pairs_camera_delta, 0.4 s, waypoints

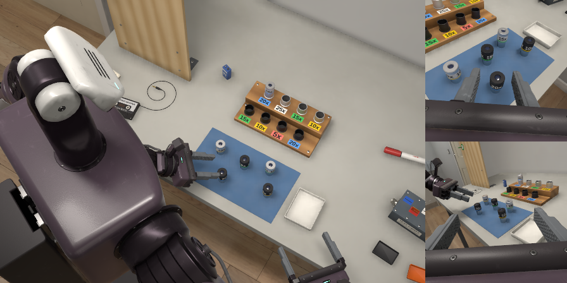R 222 251 1316, -35 -78 52, 94 -26 24, 110. L -1 68 1488, 85 7 52, 22 85 -48, 47. Base. Camera 2189, -2 -48 -88

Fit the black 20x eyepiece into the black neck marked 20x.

R: position x=+0 y=+0 z=+0 rotation rx=+0.0 ry=+0.1 rz=+0.0 | L: position x=+0 y=+10 z=+8 rotation rx=+0.1 ry=+0.7 rz=+0.4 | base forward=+0 left=+0 turn_left=+0.0
